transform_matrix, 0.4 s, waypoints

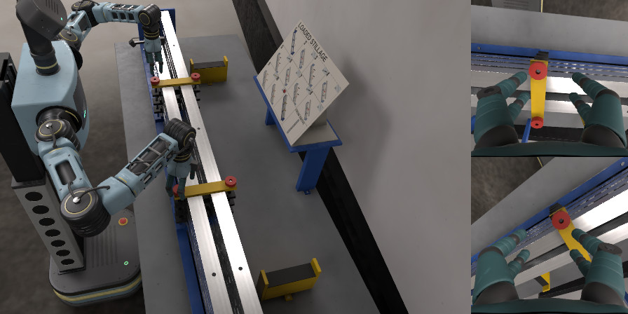R 395 -328 324, 0 0 -100, 50 86 0, 66, tips 19 -41 131, 19 41 131, -19 42 131, -19 -41 131. L 385 330 316, 0 0 -100, -9 100 0, 66, tips 18 41 131, 19 -41 131, -19 -41 131, -19 41 131. Base. Camera 300 -1061 1265, 23 64 -74, 96 -25 8
right matrix: -0.864 0.504 0.003 0.395 0.504 0.864 0.002 -0.328 -0.001 0.003 -1.000 0.324; gripper: 0.066; thumb: 0.019 -0.041 0.131; index: 0.019 0.041 0.131; middle: -0.019 0.042 0.131; ring: -0.019 -0.041 0.131
left matrix: -0.996 -0.092 -0.001 0.385 -0.092 0.996 -0.004 0.330 0.001 -0.004 -1.000 0.316; gripper: 0.066; thumb: 0.018 0.041 0.131; index: 0.019 -0.041 0.131; middle: -0.019 -0.041 0.131; ring: -0.019 0.041 0.131
base: 0.000 0.000 0.000

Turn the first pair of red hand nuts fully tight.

right matrix: -0.863 0.505 0.000 0.401 0.505 0.863 -0.002 -0.360 -0.001 -0.002 -1.000 0.354; thumb: 0.019 -0.042 0.131
left matrix: -0.865 -0.501 -0.006 0.391 -0.501 0.865 0.002 0.369 0.004 0.005 -1.000 0.352; thumb: 0.018 0.042 0.131; middle: -0.019 -0.042 0.131
